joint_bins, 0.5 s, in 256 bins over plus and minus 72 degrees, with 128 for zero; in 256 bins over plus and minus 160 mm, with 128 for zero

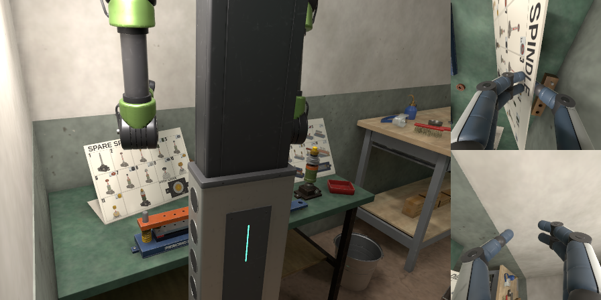R joints 17 -20 139 0 -65 0, 512 -354 1282, 96 -29 5, -4 1 100, 40, tips 0 -29 145, 12 28 146, -12 28 146. L joints -10 -4 110 -19 -70 -151, 495 182 1035, 0 0 -100, 95 32 0, 1, tips 0 9 145, 12 -9 146, -12 -9 146. Torso joints 837. Base. Camera -771 319 1489, 86 -36 -37, -37 -93 4

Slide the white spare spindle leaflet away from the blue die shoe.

128 128 128 128 128 128 81 128 128 128 128 128 128 128 128 128 123 121 135 131 129 125 0 128 128 128 128 128 128 128 128 128 128 128 128 128
